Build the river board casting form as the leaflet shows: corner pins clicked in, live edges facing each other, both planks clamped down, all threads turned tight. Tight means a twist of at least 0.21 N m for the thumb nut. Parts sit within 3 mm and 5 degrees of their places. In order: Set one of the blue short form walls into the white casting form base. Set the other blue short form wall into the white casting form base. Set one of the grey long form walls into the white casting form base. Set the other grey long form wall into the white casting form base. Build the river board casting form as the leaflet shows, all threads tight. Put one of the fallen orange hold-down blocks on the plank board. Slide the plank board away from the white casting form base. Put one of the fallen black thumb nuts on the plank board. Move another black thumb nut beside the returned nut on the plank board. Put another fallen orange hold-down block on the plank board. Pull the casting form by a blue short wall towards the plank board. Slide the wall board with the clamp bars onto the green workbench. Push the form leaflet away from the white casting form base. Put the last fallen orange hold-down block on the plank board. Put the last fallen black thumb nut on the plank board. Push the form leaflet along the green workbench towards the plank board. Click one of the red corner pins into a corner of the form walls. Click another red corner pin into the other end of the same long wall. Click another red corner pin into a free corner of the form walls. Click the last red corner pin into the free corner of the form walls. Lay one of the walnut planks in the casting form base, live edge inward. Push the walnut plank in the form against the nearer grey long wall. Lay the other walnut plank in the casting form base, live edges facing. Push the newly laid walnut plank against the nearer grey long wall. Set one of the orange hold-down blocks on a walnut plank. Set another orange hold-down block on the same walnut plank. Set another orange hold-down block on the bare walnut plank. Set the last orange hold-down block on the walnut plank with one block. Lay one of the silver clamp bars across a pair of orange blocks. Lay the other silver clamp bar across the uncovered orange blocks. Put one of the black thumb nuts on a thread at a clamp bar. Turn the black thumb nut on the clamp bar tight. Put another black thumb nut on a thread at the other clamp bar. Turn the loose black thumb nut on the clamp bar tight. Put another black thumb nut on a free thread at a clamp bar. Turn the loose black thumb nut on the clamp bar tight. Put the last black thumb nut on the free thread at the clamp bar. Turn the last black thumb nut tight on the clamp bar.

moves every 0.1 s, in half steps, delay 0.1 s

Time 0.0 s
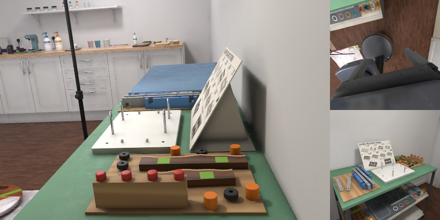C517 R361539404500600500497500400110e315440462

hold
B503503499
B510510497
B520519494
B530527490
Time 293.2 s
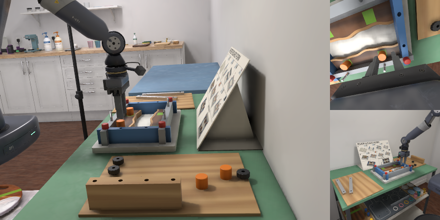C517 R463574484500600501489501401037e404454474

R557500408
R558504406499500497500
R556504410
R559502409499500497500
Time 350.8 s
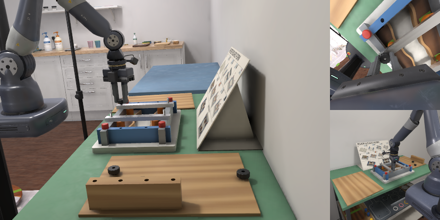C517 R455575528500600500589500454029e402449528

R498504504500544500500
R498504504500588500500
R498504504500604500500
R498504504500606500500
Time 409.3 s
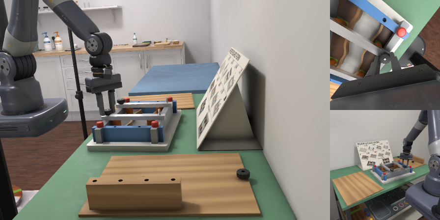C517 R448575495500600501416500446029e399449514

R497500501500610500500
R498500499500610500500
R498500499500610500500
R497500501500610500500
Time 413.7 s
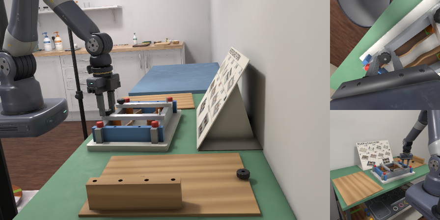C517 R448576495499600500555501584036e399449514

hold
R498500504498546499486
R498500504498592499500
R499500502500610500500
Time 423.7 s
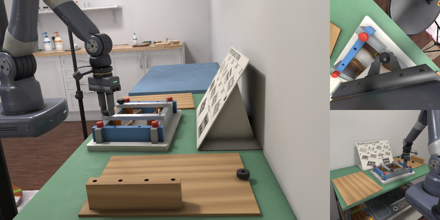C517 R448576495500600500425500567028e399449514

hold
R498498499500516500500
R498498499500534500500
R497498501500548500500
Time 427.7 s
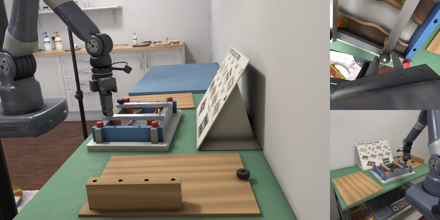C517 R448576495499600500559501419036e400449513

R498498504500402500500
R496500503500440500500
hold
R499500502
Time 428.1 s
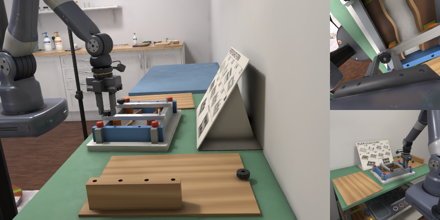C517 R447576495499600500593501464036e400449513

hold
R499500502498500499483
hold
R497500501500500500500
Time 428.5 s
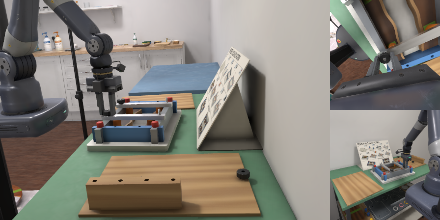C517 R448576495499600500593501464030e400449514

hold
R499498502500502500500
R499498502500516500500
R499498502500534500500
R499498502500550500500
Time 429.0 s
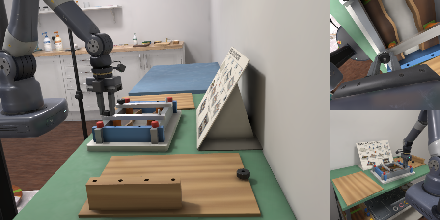C517 R448576495499600500591501459029e400449514

R499498502500562500500
R499498502500564500500
R499498502500566500500
R499498502500566500500
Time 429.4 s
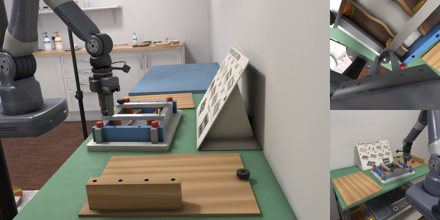C517 R448576495499600500566501425029e400449513

R499498502500562500500
R499498502500540500500
hold
hold
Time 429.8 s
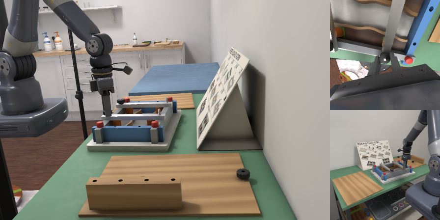C517 R448576495499600500531501405029e400449513

R499498502500520500500
R499498502500540500500
R499498502500548500500
R499498502500544500500
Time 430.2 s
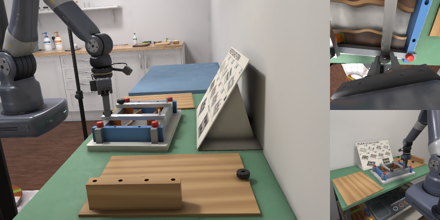C517 R448576495499600500516501401029e400449513

R497500501500528500500
hold
hold
R497500501500502500510
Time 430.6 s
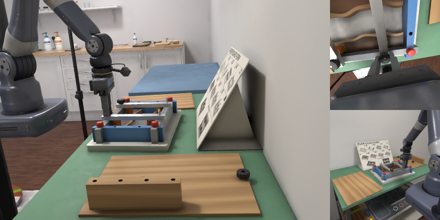C517 R448576495499600501496501400028e400449513

hold
hold
hold
R498496504
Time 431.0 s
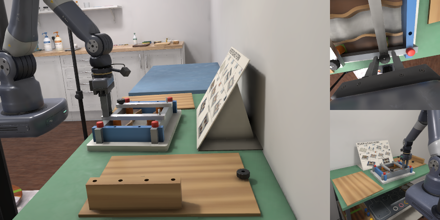C517 R448576495499600501495501400038e400449513

R498486504
R499474502
R499468502
R498470504
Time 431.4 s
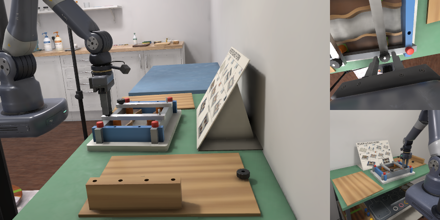C517 R448573495499600501495501400038e398448514

R498482504
R497494501
R497498501
hold
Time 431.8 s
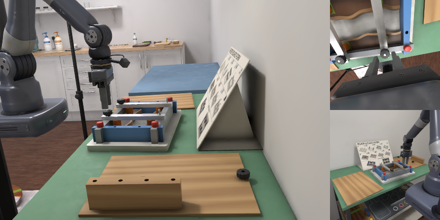C517 R448569495499600501495501400038e395447515

hold
hold
B500497499
B500488498
B500476496
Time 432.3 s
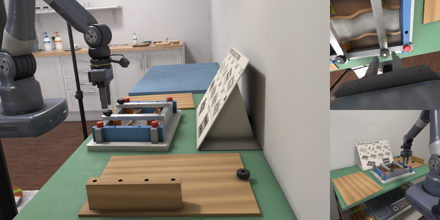C517 R448569495499600501495501400038e394447515

R499500497 B501464494
B501453492
B501445491
B501441490
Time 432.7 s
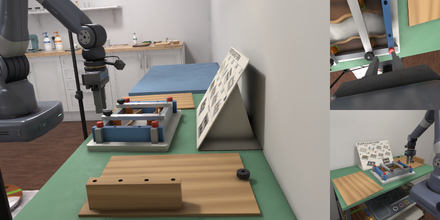C517 R446569479499600500493500400038e394447499

B501437489
B501436489
B501440490
B501444490
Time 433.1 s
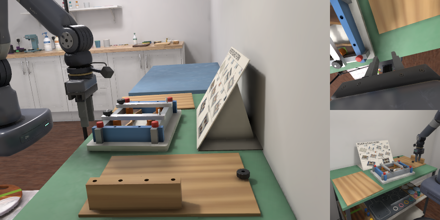C517 R441569448499600501490501400038e390447471

B501451491
B501460493
B501472495
B500486498
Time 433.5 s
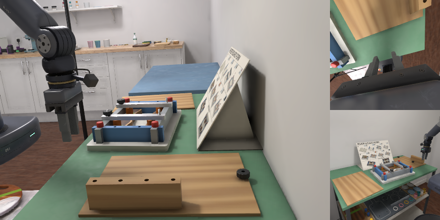C517 R437569424499600501488501401038e386447448

hold
hold
hold
hold
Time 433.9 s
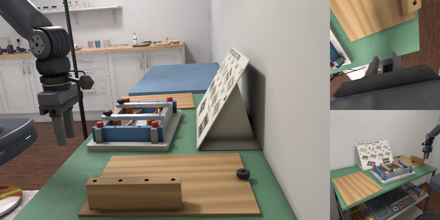C517 R436569421499600501487501401038e386447444

hold
R500488500500500500503
R505476498500498500500
R522476493500494500500
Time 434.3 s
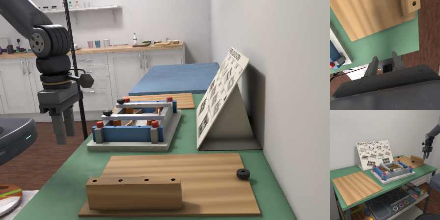C517 R437567420499600501487501401041e385447445

R543486486500490500500
R567506481500484500500
R583524475500480500500
R593534472500478500500
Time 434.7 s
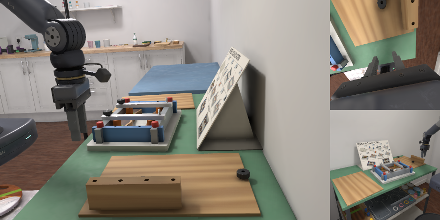C517 R448566417499600501497501400041e390449443

R596536471500476500500
R591536473501478498500
R588540474501478498500
R580546476499480497500
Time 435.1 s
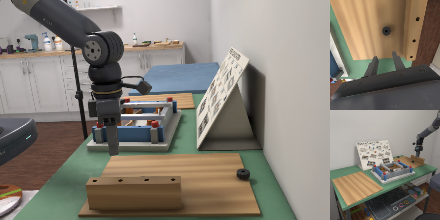C517 R469575411498600501514501401041e407460437

R564546481498484499500
R538538488
R514528494501496498500
R503514499
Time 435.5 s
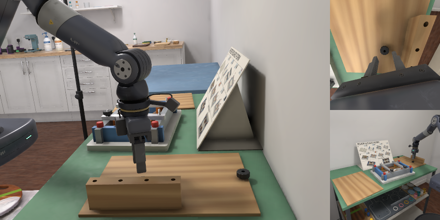C517 R481584408498600501524501403041e419473433

R500506500
hold
hold
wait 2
R498508499
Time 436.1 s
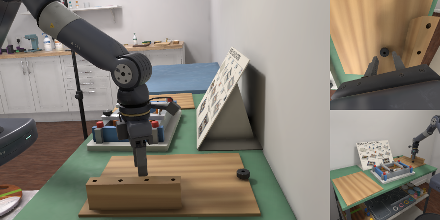C517 R481586407499600501524501403041e420474432

R498518499498500499500
R499530502
R499536502
R498530499
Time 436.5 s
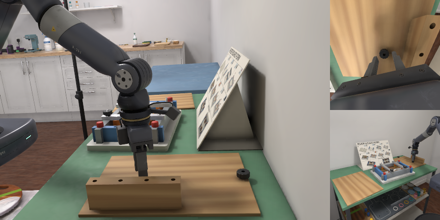C517 R481590407499600500524500403041e421476432

R498520499
R499510502
hold
R497500501
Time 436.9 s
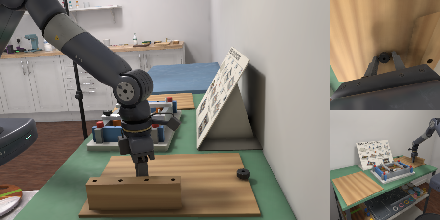C517 R481595408499600500524500403041e423479431

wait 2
R498498499500500500460
R498498499500500500460
R498498499500500500460
hold
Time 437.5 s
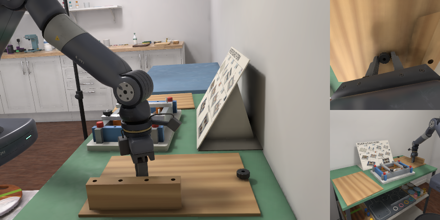C517 R481595407499600500524500403032e423479431

hold
hold
R497496501
R499484502
R499470506
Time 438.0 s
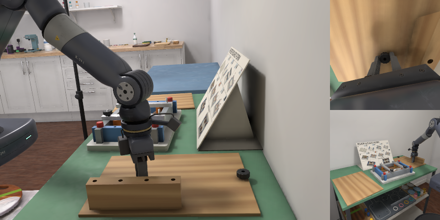C517 R481595407499600500524500403029e423479431

R502458526500492500500
R507454551500484500500
R511456578500476500500
R514464595500470500500
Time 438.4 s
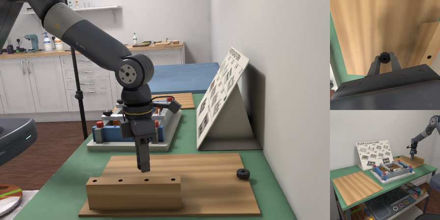C517 R482586415499600500532500405029e421474435

R514468602500468500500
R515470605500466500500
R513472604502466501500
R514472602502468501500
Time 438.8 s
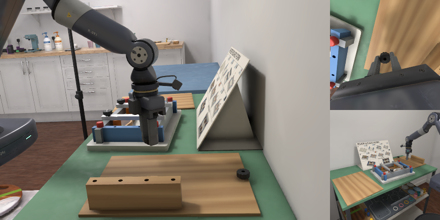C517 R486579438499600499555500416029e420469448

R515472605501468498500
R513472604501468498500
R513470606502466501500
R514470602502468501500
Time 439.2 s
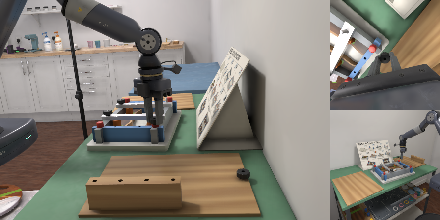C517 R489573461499600499574500432029e419467459

R514472602500468500500
R513472604500466500500
R514472602500468500500
R514472602501468498500
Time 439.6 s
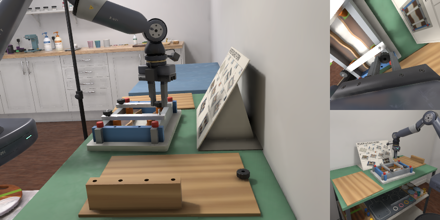C517 R493567484499600499588501453029e419469470

R514472602503468499500
R515476600502468501500
R515486600500468500500
R513498592500470500500
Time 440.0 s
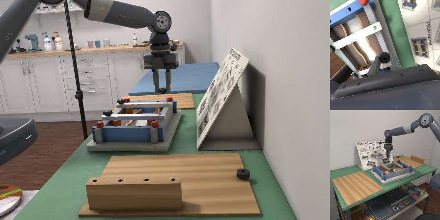C517 R497562507499600499597501476029e421474481

R510514575501476498500
R507530556503482499500
R504534531503488499500
R499528511
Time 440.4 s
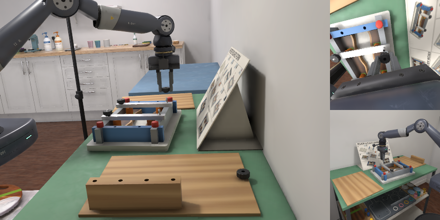C517 R499567522499600499600501493029e425483490

R497516501
hold
hold
R498498499
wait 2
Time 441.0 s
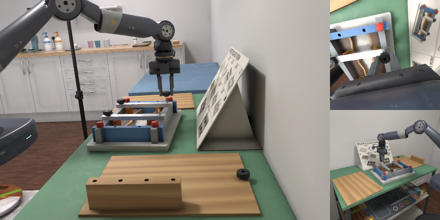C517 R499570523499600499600501494029e426485491

hold
hold
R497496496
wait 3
R496502498
R496504498
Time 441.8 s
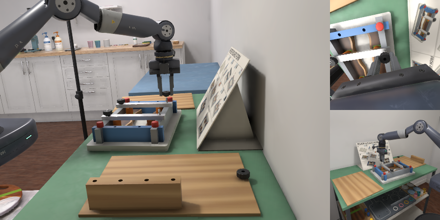C517 R499570523499600499600501494029e426484491

hold
hold
R497498501
hold
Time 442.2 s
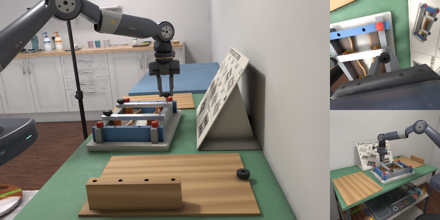C517 R499571523499600499600501494029e426485491

R498498499
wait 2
R498500499
R498504499
R498508499
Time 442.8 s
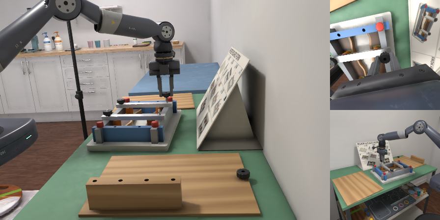C517 R499571523499600499600501494029e426485491

R496510498
R496514498
R498512499
R498510499
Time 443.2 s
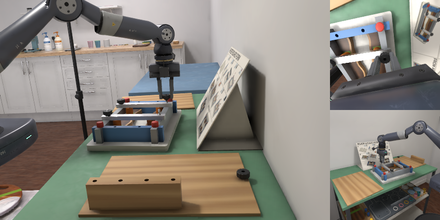C517 R499573523499600499600501494029e426486491

R498506499
hold
R499500497
hold
hold
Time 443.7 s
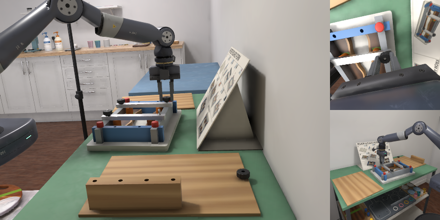C517 R499575523499600499600501494029e427487492

R499500497500544500500
R499500497498590499500
R499500497498606499500
R499500497500606500500
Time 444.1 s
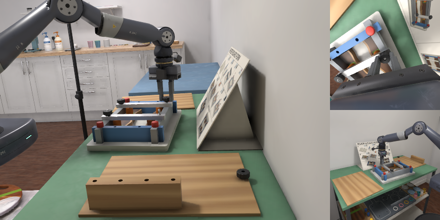C517 R499575523499600499588500453029e427487492

R499500497500608500500
R499500497498606499500
R499500497498608499500
R499500497500610500500
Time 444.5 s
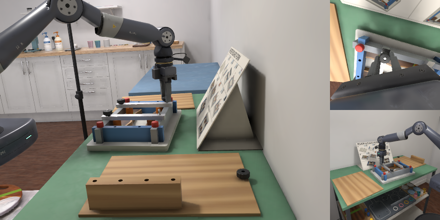C517 R499575523499600500528500404029e427487492

R500500496498608499500
R500500496498606499500
R500500496498608499500
R500500496498606499500
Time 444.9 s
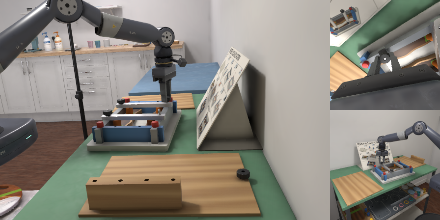C517 R499575524499600500449500414029e427486491

R500500496498606499500
R500502496498606499500
R498502495498608499500
R498502495498606499500
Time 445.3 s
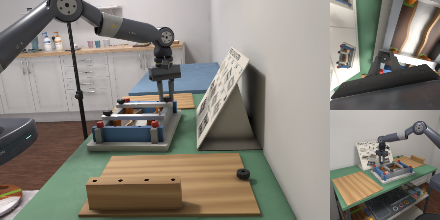C517 R499575524500600500403500476029e426486491

R498502495500606500500
R498502495499606502500
R498502495499606502500
R498502495500598500500
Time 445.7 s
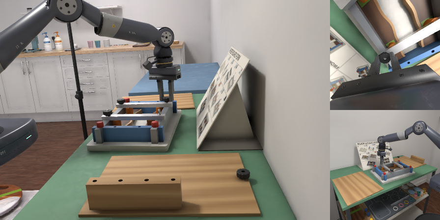C517 R499575524500600500415500553029e426486491

R498502495500564500500
hold
hold
hold
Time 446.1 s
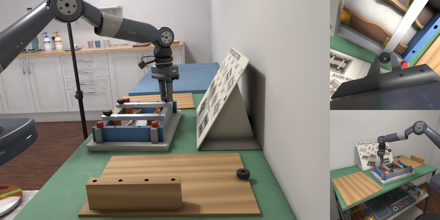C517 R499575524501600500441501581029e426486492

R497502496499454502510
R497502496499408502507
R497500496500390500500
R496498498500388500500
